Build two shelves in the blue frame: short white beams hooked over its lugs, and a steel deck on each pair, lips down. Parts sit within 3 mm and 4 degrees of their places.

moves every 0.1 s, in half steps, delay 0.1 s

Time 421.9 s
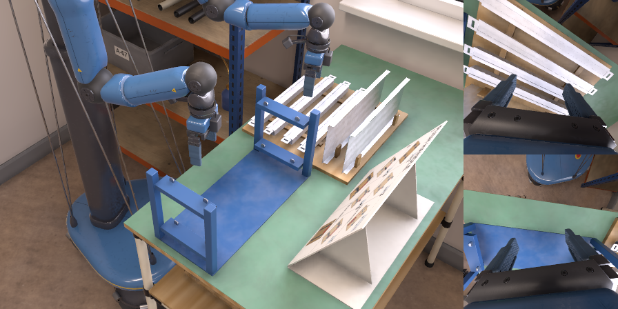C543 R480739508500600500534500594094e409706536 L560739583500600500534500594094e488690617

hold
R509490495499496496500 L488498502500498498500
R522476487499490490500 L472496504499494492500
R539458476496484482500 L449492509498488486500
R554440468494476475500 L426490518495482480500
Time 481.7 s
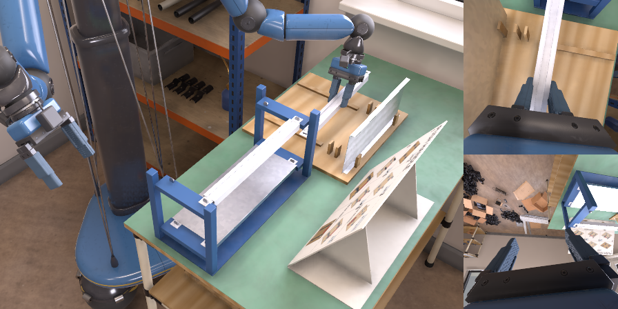C543 R423678428551580470537511592094e381685503 L577743568480591464421506561032e511687596

L500490500
hold
hold
hold
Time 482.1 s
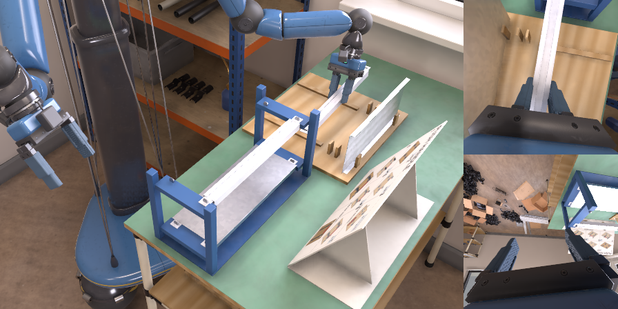C543 R424678428551580470537511592094e381685503 L577741568481591463421508560032e509688597

hold
L498472502497498494500
L496444503494496489500
L492418501489494481500
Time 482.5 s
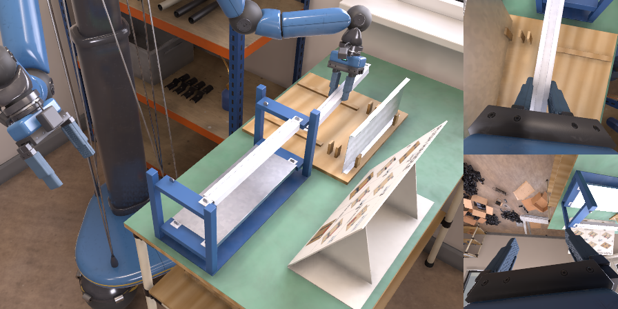C543 R424678428551580470537511592094e381685503 L577735568486591461420513559032e506689597

L490400497485494478500
L478392487483494476500
L468396472483496478500
L451414450487498482500
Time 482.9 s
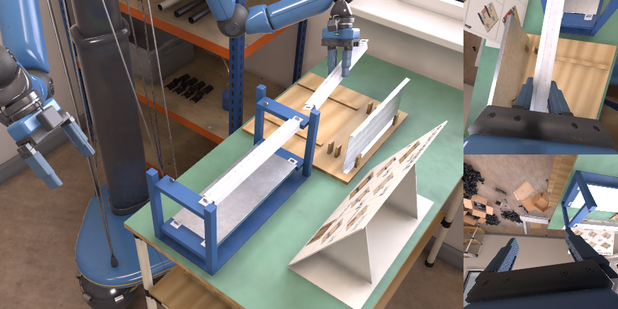C543 R423678428551580470537511592094e381685503 L573713565504587450422534552032e497693599

L436432430492498485500
L426452417499500490500
L421468412505502493500
L419484410508502497500
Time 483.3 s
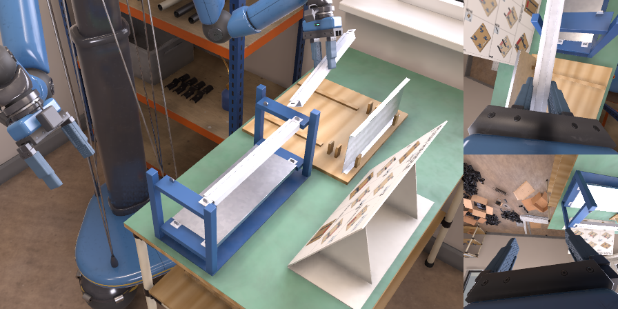C543 R423678428551580470537511592094e381685503 L557702548512586450425541552032e486696595

L417494409510502501500
L413502413508502503500
L411506415507504505500
L410508416507504509500
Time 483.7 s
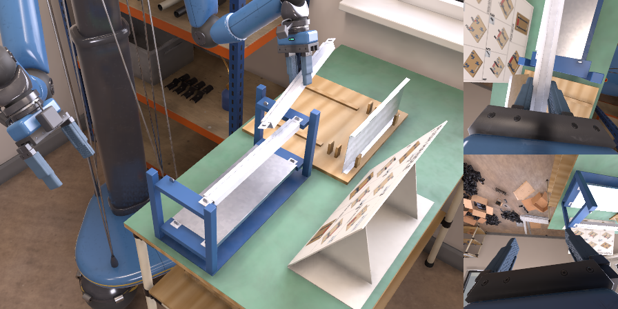C543 R423678428551580470537511592094e381685503 L540702530511589456425537555032e481697592

L406510416506502511500
L404512418504502514500
L400512419504504518500
L398512421503504524500
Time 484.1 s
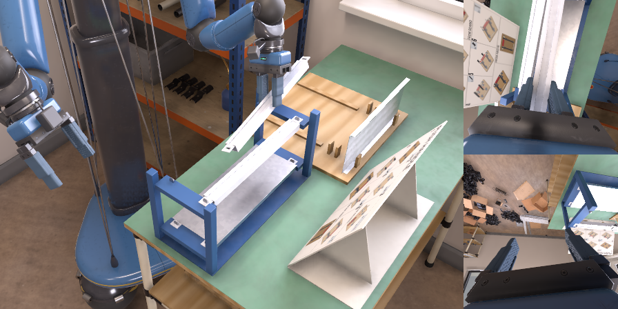C543 R423678428551580470537511592094e381685503 L517705510501592461423526558032e477697585

L399514427502504530500
L409518438504504532500
L423522452506504529500
L450526473503504522500
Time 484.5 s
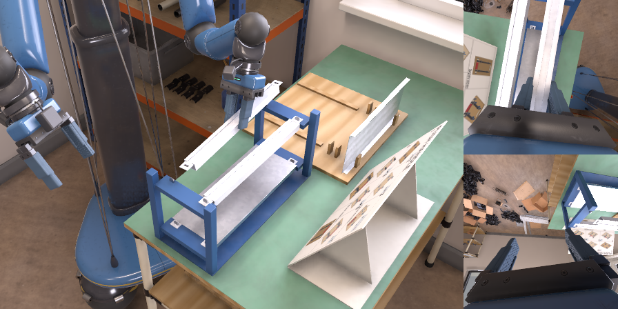C543 R423678428551580470537511592094e381685503 L496709496479591464421506561032e477695579

L476528489502502514500
L492518497501502508500
L496508501
hold
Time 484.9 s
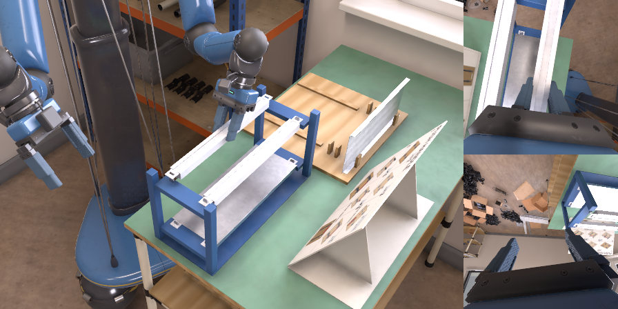C543 R423678428551580470537511592094e381685503 L493714494473590465422500562032e477695579

hold
hold
L500504500
L498512500
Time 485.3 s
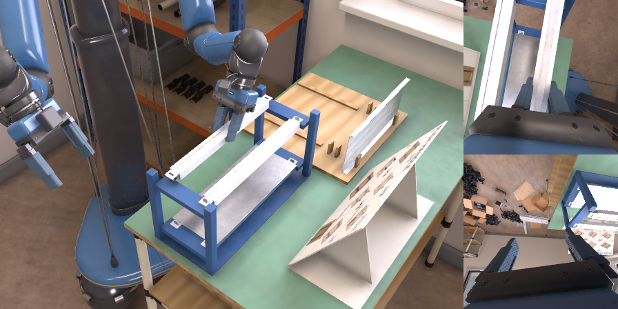C543 R423678428551580470537511592094e381685503 L493714494473590465422500562032e477696579

L498516502
L500516502
L500516502
L500516500
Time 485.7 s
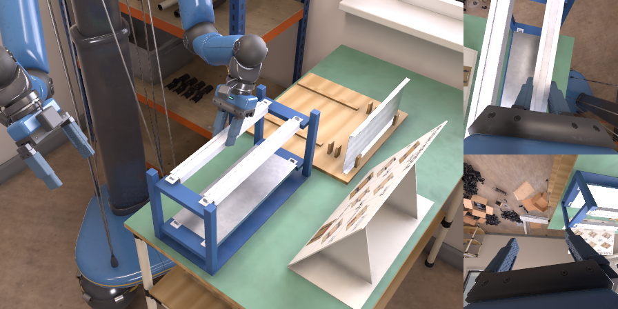C543 R423678428551580470537511592094e381685503 L493719494473590465422500562032e476696581

L500510500
hold
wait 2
L500504502500500500514
hold
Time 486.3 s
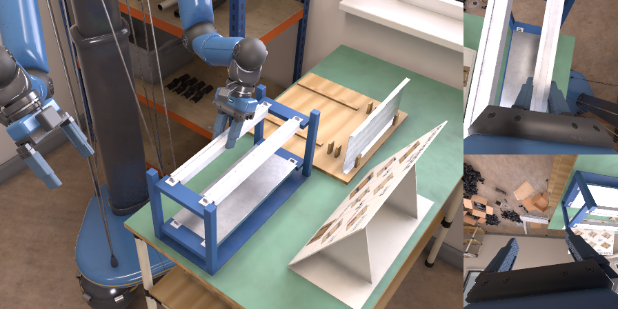C543 R423678428551580470537511592094e381685503 L493720494473590465422500562032e476696581

hold
hold
hold
L500500500
L500486500
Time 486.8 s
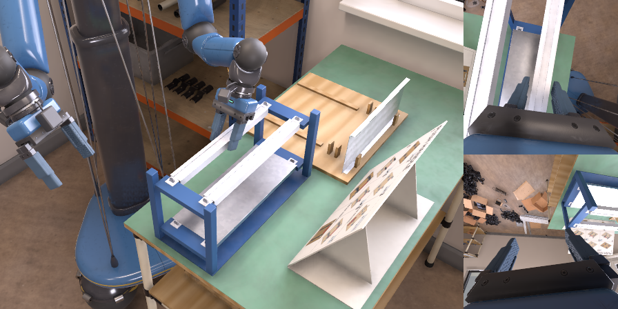C543 R423678428551580470537511592094e381685503 L493720494473590465422500562046e476696581

L500466500
L515450504499498496500
L540446513497496492500
L570454525494496487500
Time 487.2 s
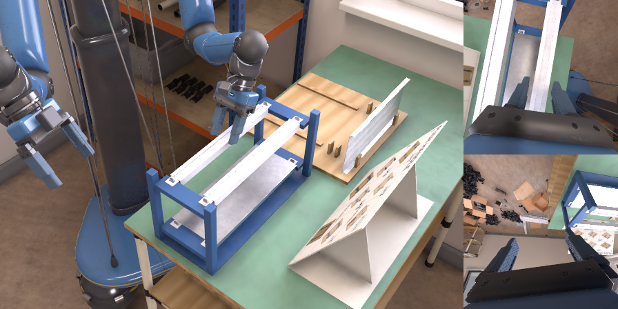C543 R423678428551580470537511592094e381685503 L494714494474590465421501562046e477696579

L600468535491494481500
L619478544493492479500
L626486549497492478500
L624492551501494480500
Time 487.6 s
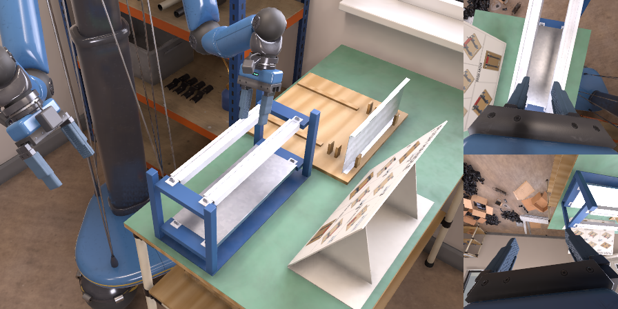C543 R423678428551580470537511592094e381685503 L518705503490590459419517557046e483695580

L622494552503494481500
L623498554506496483500
L623504556510496484500
L621512558515498490500
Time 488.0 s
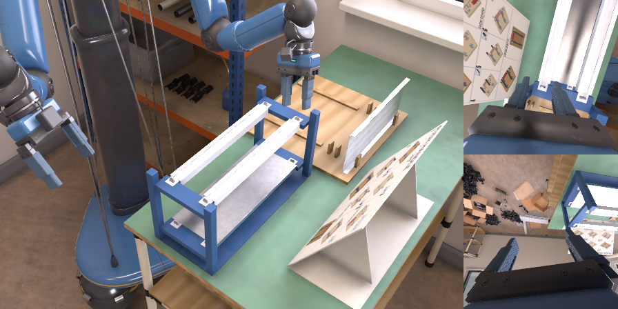C543 R423678428552580470537511592094e381685503 L545704515503592461420525555046e492692580

L619520558518500496500
L615524559520500497500
L615526559524500501500
L615528561527502502500
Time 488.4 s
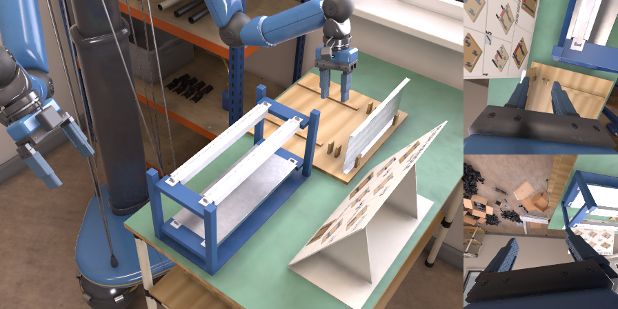C543 R423678428551580470537511592094e381685503 L571709528506597474421520558046e507686578

L613528561527502504500
L605532556525502505500
L594536550521502503500
L572538538516502502500
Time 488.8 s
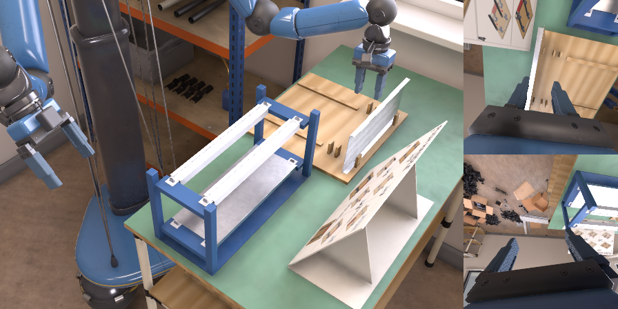C543 R423678428551580470537511592094e381685503 L593715540502600491421507561046e521676576

L544536524510502501500
L520526511506500499500
L507512505
hold
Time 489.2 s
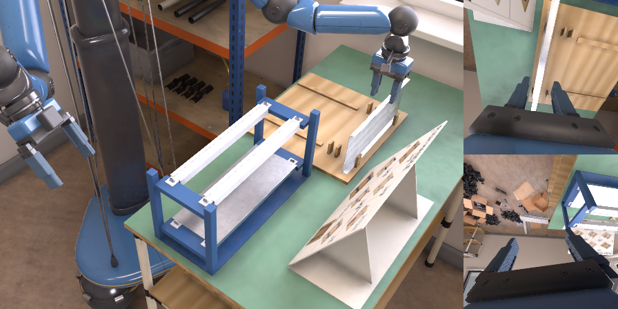C543 R424678428551580470537511592094e381685503 L604723546500600500421500562046e530668576

hold
hold
hold
hold
L500500498
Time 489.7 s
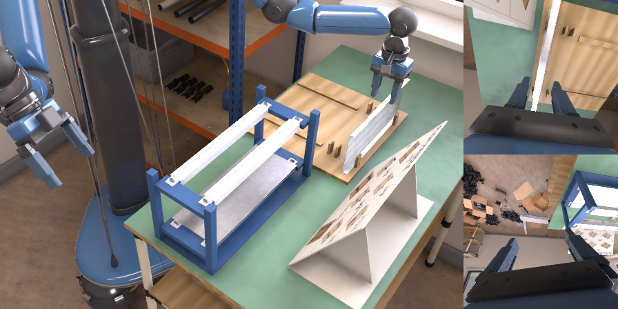C543 R423678428551580470537511592094e381685503 L604723546500600500421500562046e529668576

L500500498
hold
hold
L500522500
L500544500
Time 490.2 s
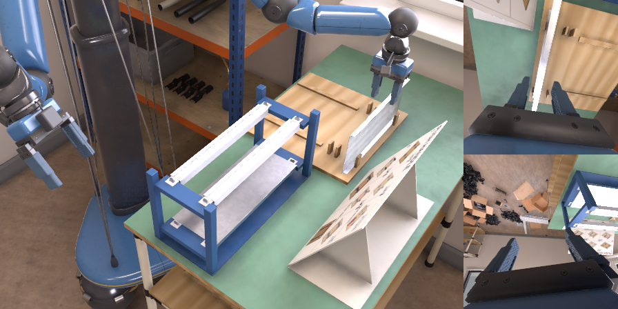C543 R423678428551580470537511592094e381685503 L604723546501600500421501562046e530668575

L500552502
L500550500
L500546500
L500540500
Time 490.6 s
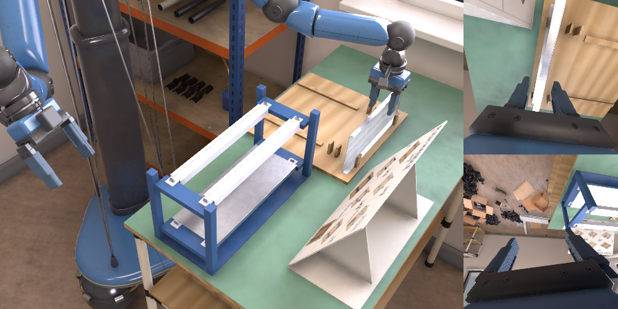C543 R423678428551580470537511592094e381685503 L604733546500600500421500562046e530667575

L500522500
hold
L500498500
hold
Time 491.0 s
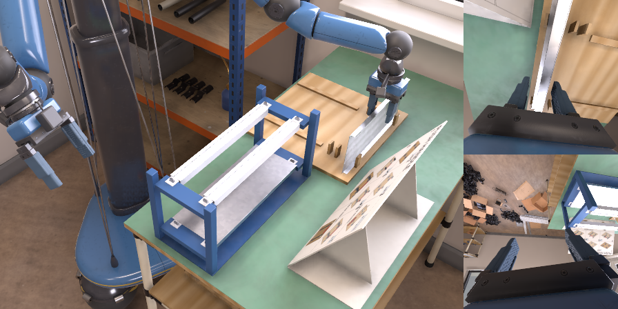C543 R423678428551580470537511592094e381685503 L604739546501600500421500562046e531666575

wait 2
L500500502500500500460
L500500502500500500460
L498500500500500500460
hold
L500498500500500500460
L500498500500500500471
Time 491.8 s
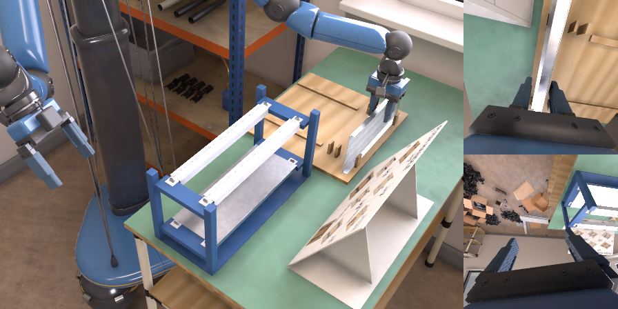C543 R423678428551580470537511592094e381685503 L604739546500600500421500562029e531667575

hold
hold
L500488500
L500466500
L500444500
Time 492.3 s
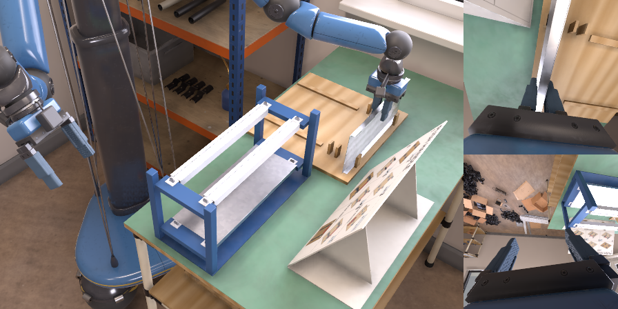C543 R423678428551580470537511592094e381685503 L604739546500600500421500562018e530667575

L498432502500502500500
L495436505500510500500
L487446510502520500500
L487466510504520499500
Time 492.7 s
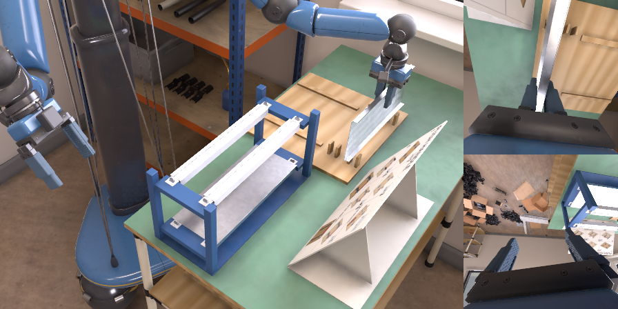C543 R424678428551580470537511592094e381685503 L604726546500600500424500565018e529668576

L493486505502510500500
hold
L500496500500500500500
hold
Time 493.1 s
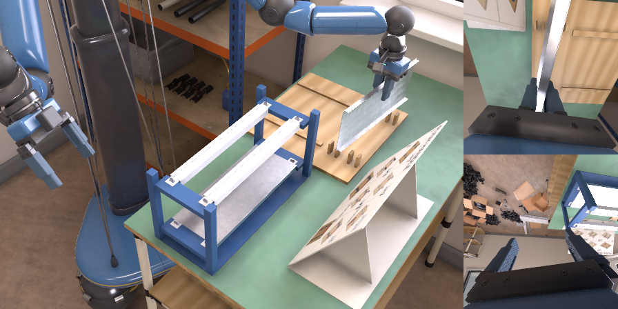C543 R423678428551580470537511592094e381685503 L602722548501600501430499571018e528670576

hold
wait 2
L498494500
hold
hold
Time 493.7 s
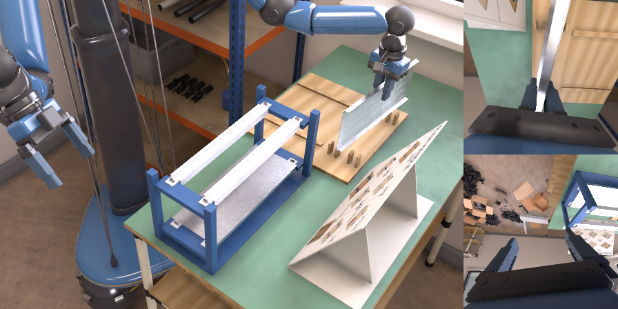C543 R423678428551580470537511592094e381685503 L602722547501600501430500571018e528670576

hold
L491492507502514500500
L482488515506532499500
L474488520508546497500
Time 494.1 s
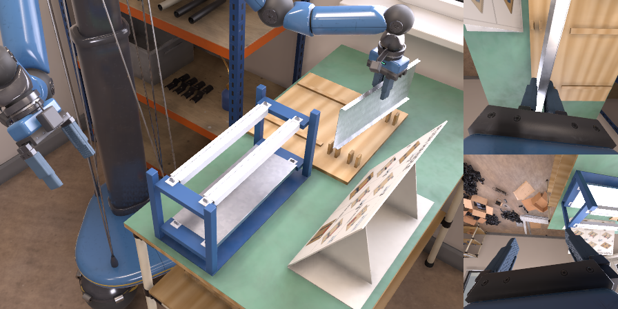C543 R424678428551580470537511592094e381685503 L601721549501600503436499577018e527671576

L469488523510558499500
L467484525512564498500
L467482527514568498500
L467482527514570498500
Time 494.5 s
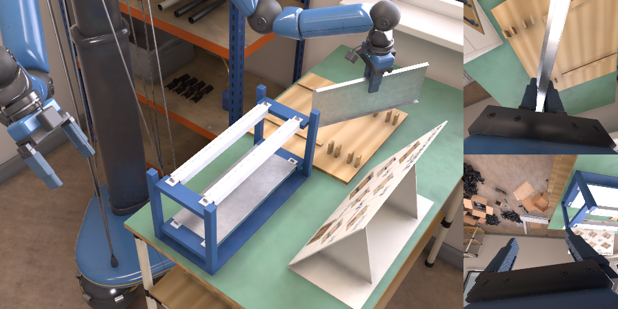C543 R423678428551580470537511592094e381685503 L594718554507599510484491598018e518679579

L469482524514570498500
L471478524516568496500
L471476524515568494500
L471472522515568492500
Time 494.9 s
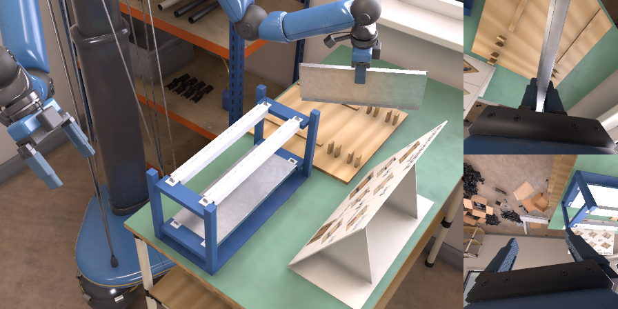C543 R424678428551580470537511592094e381685503 L587714560517597515536480591018e509686581

L469470523515568492500
L469466523515570492500
L467462521515570490500
L467458521514568488500
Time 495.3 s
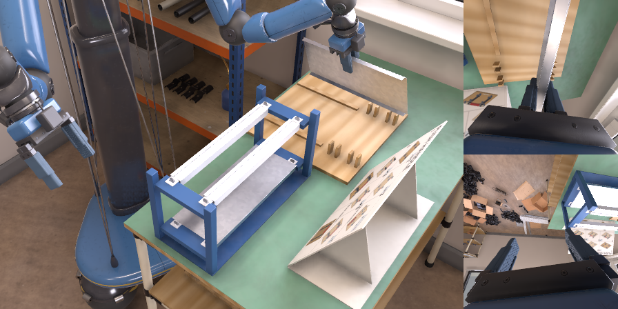C543 R423678428551580470537511592094e381685503 L581708564530595513572469562018e501690585

L464456519514566486500
L462452515512568484500
L459448510510568484500
L454444504508568483500
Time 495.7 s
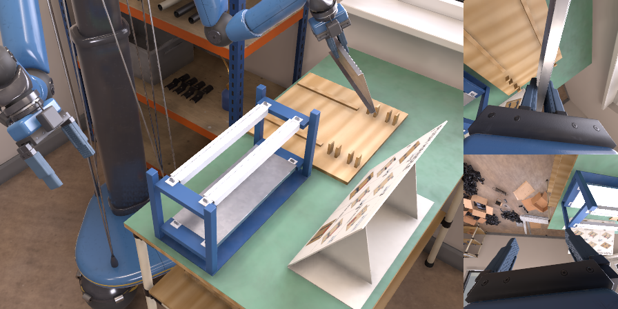C543 R424678428551580470537511592094e381685503 L573698567545590502589456514018e490695590

L451442495503568481500
L450442475498560482500
L451446452494552485500
L449458420492544487500
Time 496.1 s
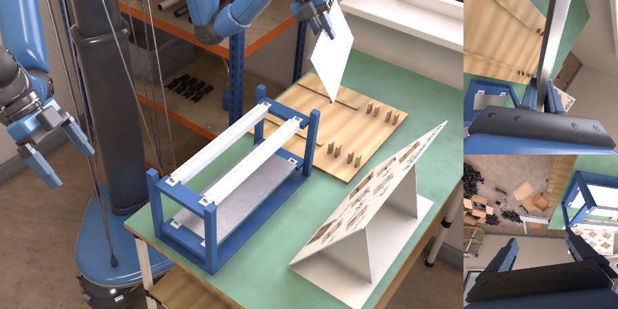C543 R423678428551580470537511592094e381685503 L562686564551583478578444471018e483697595

L447472392490534487500
L443486381492524485500
L437494382492516485500
L426496389490510483500
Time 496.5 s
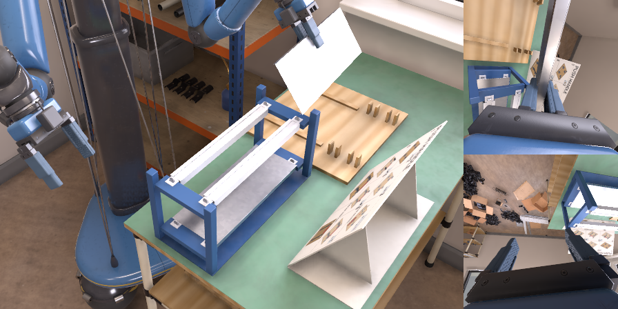C543 R424678428551580470537511592094e381685503 L550681541553576462563435458018e478698593

L417498396487508480500
L410502405487504478500
L405508412485502476500
L403512415482500472500
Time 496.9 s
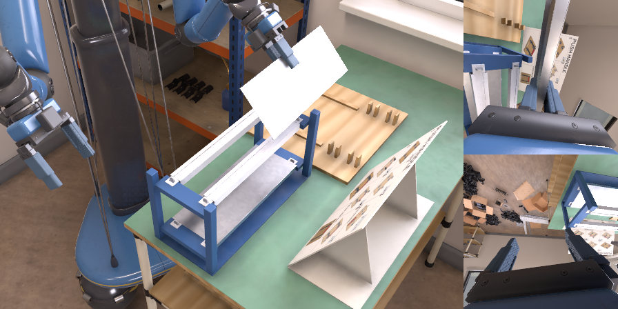C543 R423678428551580470537511592094e381685503 L529682516564561453548421462018e467699598

L402514417480498471500
L402518419477498469500
L408522418475500467500
L423534424476504471500
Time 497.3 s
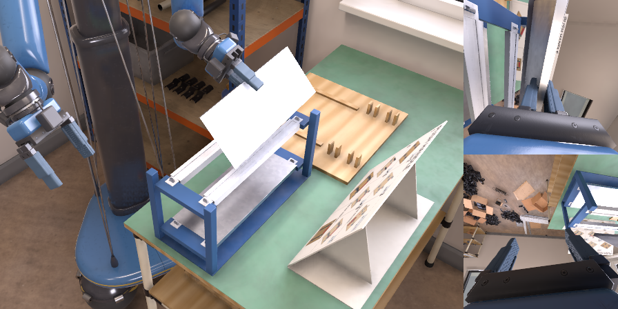C543 R423678428551580470537511592094e381685503 L509686498577536448528407477018e466699601

L444542433477508477500
L474540455482510484500
L495532477489508491500
L503520492
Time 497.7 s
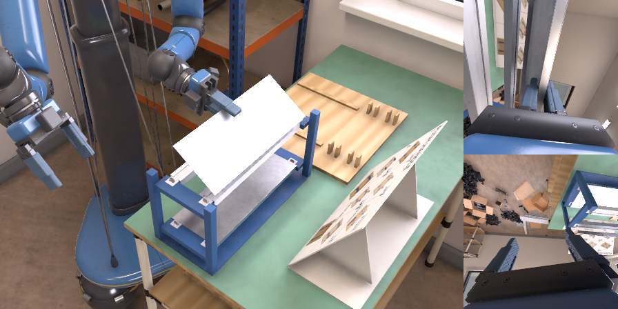C543 R423678428551580470537511592094e381685503 L502695487577519439515402488018e466699601

L502508498497500496500
L500502500
hold
hold
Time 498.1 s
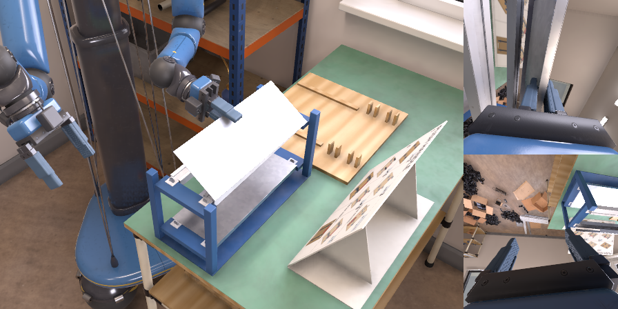C543 R423678428551580470537511592094e381685503 L502697487577518439514402489018e466699601

L499512504498498500500
L497528506498494498500
L491536509
L486532512500498498500
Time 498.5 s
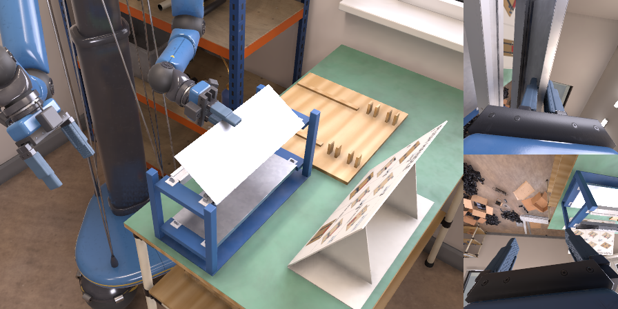C543 R423678428551580470537511592094e381685503 L501702488579517441513401489018e466699601

L482530515
L482528515
L484524514
L489518512
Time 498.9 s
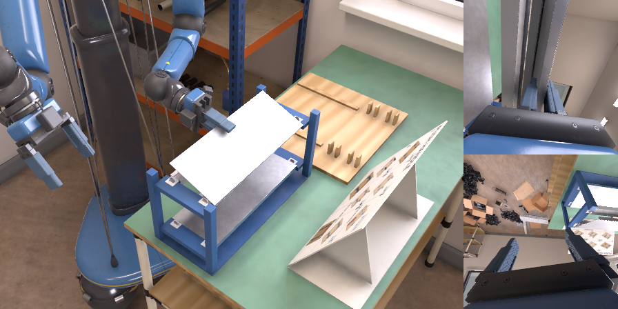C543 R423678428551580470537511592094e381685503 L498708490579516441513401490018e466699603

hold
L496502503
L496498503
hold
L496498503500500502510
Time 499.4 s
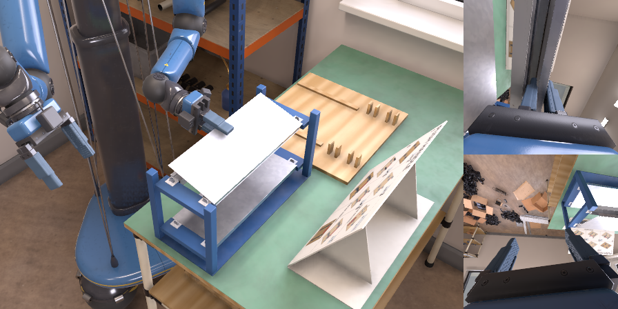C543 R424678428551580470537511592094e381685503 L497710491579517441513401490018e467699604

L496498503500500502506
L496498503500500500500
hold
hold
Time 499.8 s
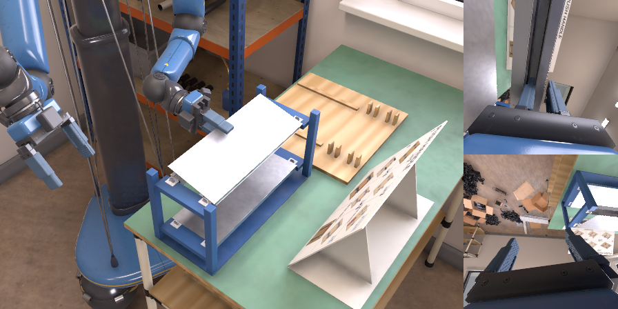C543 R423678428551580470537511592094e381685503 L497709491579517441513401490028e467699604

L496498501500504502500
L492494503500506502500
L485494510503504504500
L478496519505502505500
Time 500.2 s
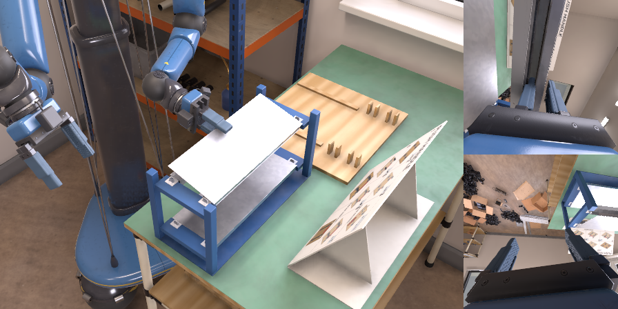C543 R423678428551580470537511592094e381685503 L496709492577518439514402489024e467699606

L475496522505500507500
L476498519505500507500
L484500512505500505500
L493502505503500504500
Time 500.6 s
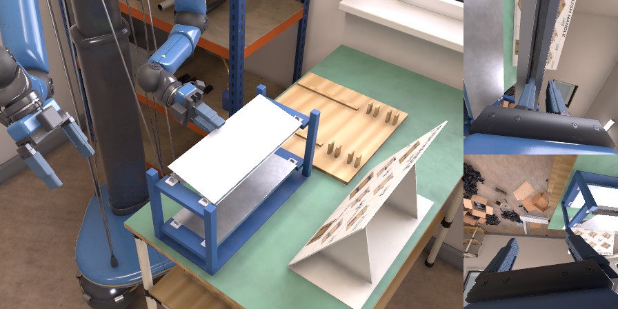C543 R423678428551580470537511592094e381685503 L491709496576524440519403485024e468698608

L498508502
L498514502
L498518502
L500520500
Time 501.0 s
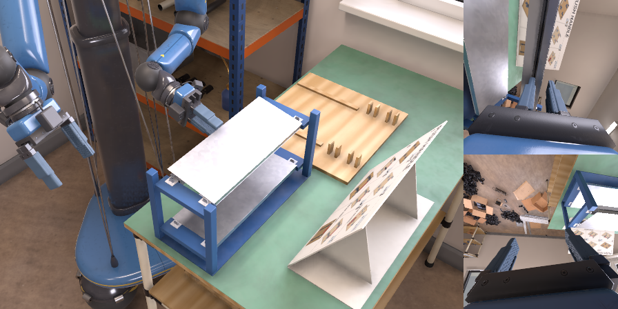C543 R423678428551580470537511592094e381685503 L490711496576526440520403484024e468698608

L500518500
L500516502500500502500
L498510502502500502500
L495506505502500502500
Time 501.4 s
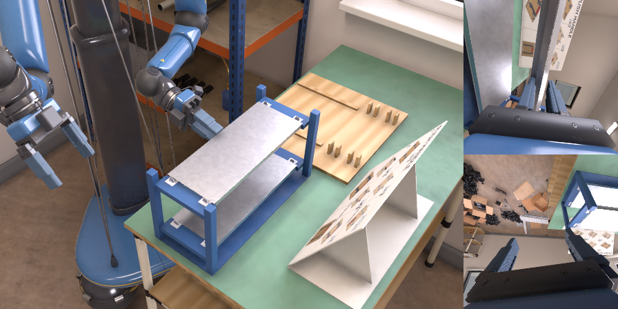C543 R423678428551580470537511592094e381685503 L490715496576526440521403484024e468698608

L486502512503500504500
L478500517503500504500
L486498512
hold
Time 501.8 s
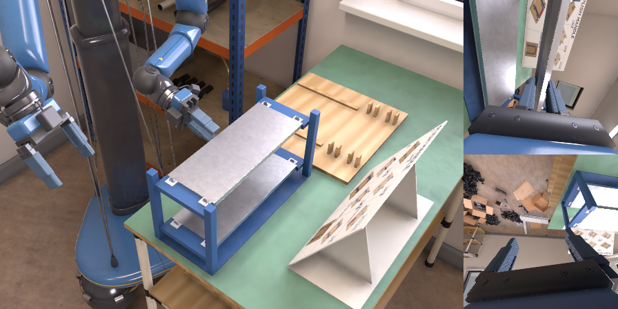C543 R423678428551580470537511592094e381685503 L487716499575529441523404482024e469698609

L500500500
hold
hold
hold
L493482507500500500540
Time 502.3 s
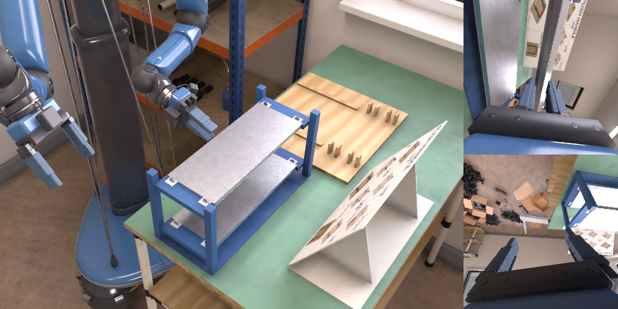C543 R423678428551580470537511592094e381685503 L487716499575529441523404482024e469698609

L484464512500500500540
L476450517500500500540
L475444522500500500540
L478452519500500500540
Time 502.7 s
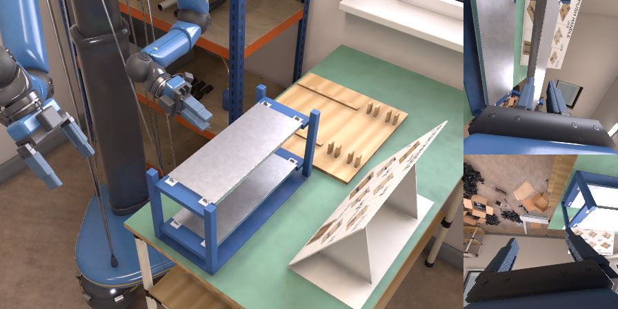C543 R423678428551580470537511592094e381685503 L482706503575529440523404482041e470698610

L484464514500500500540
L493480507500500500539
hold
hold
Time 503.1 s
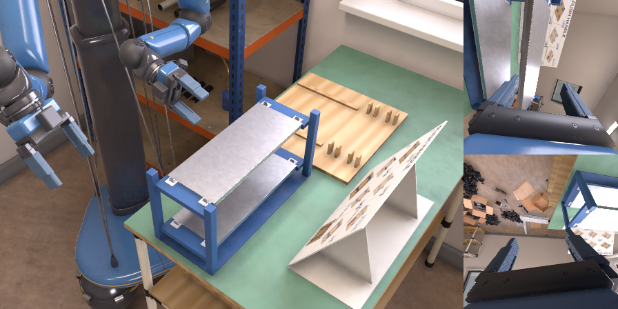C543 R423678428551580470537511592094e381685503 L480701505575530440523404482094e471698610

hold
hold
hold
hold
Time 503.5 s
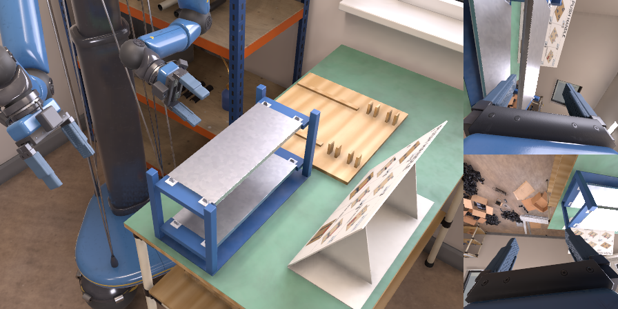C543 R423678428551580470537511592094e381685503 L480701504575529440523404482094e471698610

hold
hold
hold
hold
